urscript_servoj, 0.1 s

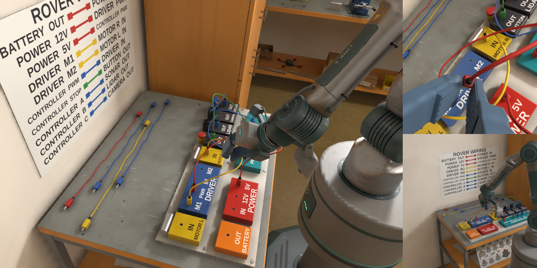R joints -37 6 137 -61 39 -19, 427 131 180, 51 -31 -81, -85 -35 -40, 11. Torso joints 53. Base. Camera 391 710 726, 16 -75 -65, -97 -25 5
servoj([-0.6526, 0.1133, 2.3906, -1.0666, 0.6807, -0.3265])
rq_move(223)
set_torso([0.053])
set_base([0.000, 0.000, 0.0000])

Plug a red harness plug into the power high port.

servoj([-0.6899, 0.2012, 2.4033, -1.0022, 0.6606, -0.5874])
rq_move(254)
set_base([0.000, 0.000, 0.0001])
